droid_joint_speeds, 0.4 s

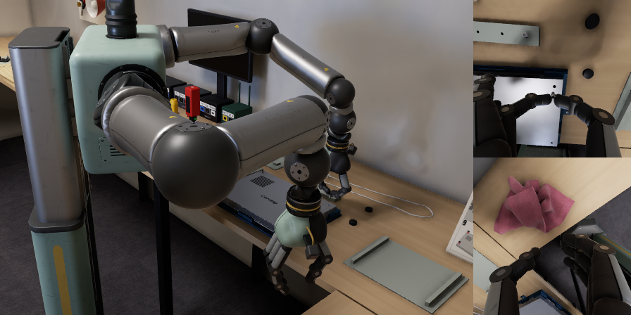R joints 138 78 -137 134 -84 6 -37, 356 -378 951, 0 -1 -100, -100 0 0, 36, tips 0 -28 145, 23 26 146, 0 26 147, -23 26 147. L joints 97 10 -119 73 -68 14 -87, 598 87 851, -2 4 -100, 50 -87 -4, 3, tips 0 12 129, 23 -91 138, 0 -8 131, -23 -91 138. Torso joints 719. Base. Camera 107 -1076 1532, 17 89 -42, 98 -17 2

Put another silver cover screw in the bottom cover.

[0.00, 0.00, 0.00, 0.00, 0.00, 0.00, 0.00, 0.72, 0.000, 0.000, 0.000, 0.000, 0.000, 0.000, 0.000, 0.000, 0.000, 0.000, 0.000, 0.000, -0.07, 0.00, -0.02, -0.03, 0.07, -0.05, -0.01, 1.00, 0.000, 0.000, 0.000, 0.000, 0.000, 0.000, 0.000, 0.000, 0.000, 0.000, 0.000, 0.000, 0.000, 0.000, 0.000, 0.000]
